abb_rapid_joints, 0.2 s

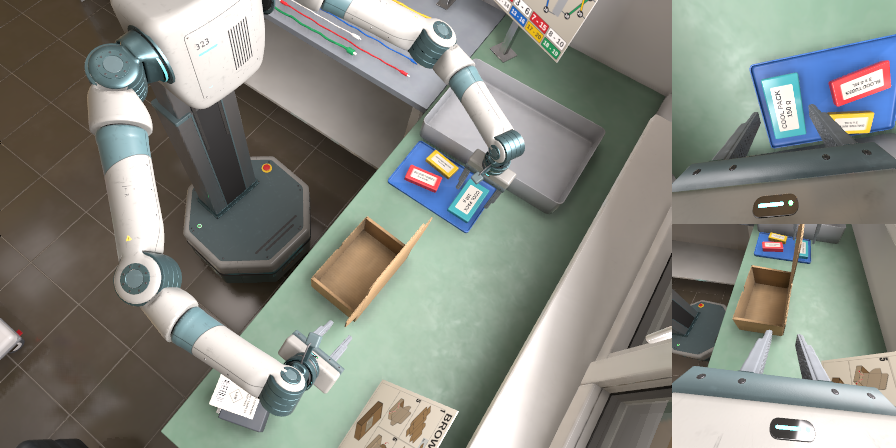R joints 71 37 -67 51 114 -85 -85, 744 -267 1031, -6 68 -73, 100 7 -1, 45. L joints 67 32 -74 54 73 -82 -67, 750 355 884, -1 -1 -100, -100 -6 1, 91. Torso joints 828. Base. Camera 852 -450 2123, -25 32 -91, 74 67 4
T_ROB_R: MoveAbsJ [71.3,37.1,-66.8,50.8,113.8,-85.2,-85.3], vmax, fine, tool0;
T_ROB_R: g_MoveTo 44.5;
T_ROB_L: MoveAbsJ [67.4,32.2,-74.1,53.6,73.0,-81.6,-66.6], vmax, fine, tool0;
T_ROB_L: g_MoveTo 91.1;
Set_torso [827.6];
Set_base [0.0,0.0,0.0];

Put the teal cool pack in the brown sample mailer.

T_ROB_R: MoveAbsJ [71.4,36.9,-66.9,50.5,113.9,-85.4,-85.3], vmax, fine, tool0;
T_ROB_L: MoveAbsJ [67.2,32.1,-74.2,53.5,72.4,-81.1,-66.9], vmax, fine, tool0;
Set_base [0.0,0.1,0.0];
